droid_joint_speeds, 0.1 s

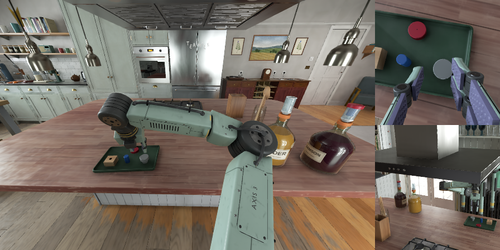R joints 10 110 -67 115 89 -93 -106, 562 379 109, 41 28 -87, 55 -83 0, 38. Torso joints 605. Base. Head 21 28. Camera 241 32 442, 82 32 -47, 36 -93 0

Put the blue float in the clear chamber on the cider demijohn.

[-0.43, 0.03, -0.30, -0.26, -0.20, 0.18, -0.07, 0.68, -0.003, 0.000, 0.000, 0.00, 0.00, 0.00]
